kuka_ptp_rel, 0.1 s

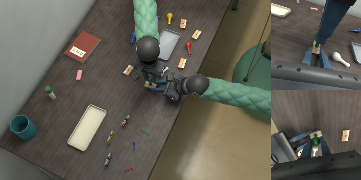R joints -27 103 24 109 100 -83 -153, 640 -604 855, 0 0 -100, -5 -100 0, 27. L joints 85 -12 -95 77 -93 28 -2, 642 -580 799, 0 -84 -55, -100 0 0, 24. Torso joints 463. Camera 1245 -333 2022, -40 -23 -88, -37 93 -8

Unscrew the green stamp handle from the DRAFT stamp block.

R: PTP_REL {A1 0.01, A2 0.00, A3 0.00, A4 0.00, A5 -0.02, A6 -0.01, A7 -1.20}
R: GRIP(24.0)
L: GRIP(1.4)
